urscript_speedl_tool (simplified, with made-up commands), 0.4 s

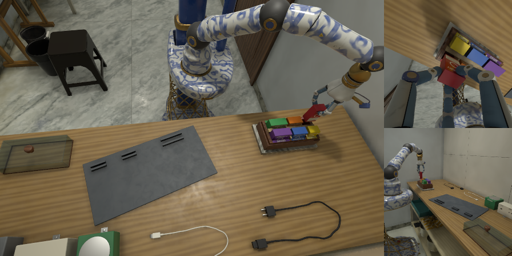R 566 640 483, -3 100 1, -99 -3 -15, 33, tips 0 -23 146, 23 13 146, -21 13 146. Base. Camera 1610, 5 87 50, 100 -6 0

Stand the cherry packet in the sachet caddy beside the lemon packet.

speedl(in_tool([0.001, -0.002, 0.023, 0.00, 0.00, 0.00]), a=5)
rq_move(222)
set_thumb([0.000, 0.000, 0.000])
set_index([0.000, 0.000, 0.000])
set_middle([0.000, 0.000, 0.000])
set_base([0.000, 0.000, 0.000])
